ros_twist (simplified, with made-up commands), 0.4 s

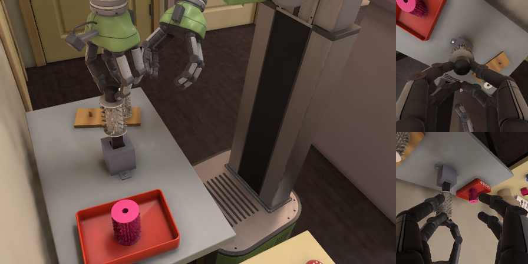R 373 58 195, 57 35 -74, -51 86 1, 56, tips 18 -36 146, 18 36 146, -18 36 146, -18 -36 147. L 481 57 207, 0 0 -100, 35 -94 0, 23, tips 19 18 147, 18 -20 146, -18 -7 143, -18 5 143. Base. Camera 682 576 591, -46 -58 -67, -82 56 7

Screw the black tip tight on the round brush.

right_twist: {linear: {x: 0.000, y: 0.000, z: 0.000}, angular: {x: 0.00, y: 0.00, z: 0.00}}
right_gripper: {position: 0.056}
right_thumb: {thumb_x: 0.000, thumb_y: 0.000, thumb_z: 0.000}
right_index: {index_x: 0.000, index_y: 0.000, index_z: 0.000}
right_middle: {middle_x: 0.000, middle_y: 0.000, middle_z: 0.000}
right_ring: {ring_x: 0.000, ring_y: 0.000, ring_z: 0.000}
left_twist: {linear: {x: -0.001, y: 0.025, z: -0.001}, angular: {x: -0.01, y: 0.00, z: -1.31}}
left_gripper: {position: 0.009}
left_thumb: {thumb_x: 0.001, thumb_y: 0.035, thumb_z: 0.013}
left_index: {index_x: 0.010, index_y: -0.048, index_z: 0.020}
left_middle: {middle_x: 0.000, middle_y: -0.013, middle_z: 0.005}
left_ring: {ring_x: 0.000, ring_y: 0.014, ring_z: 0.005}
cmd_vel: {linear: {x: 0.000, y: 0.000}, angular: {z: 0.000}}
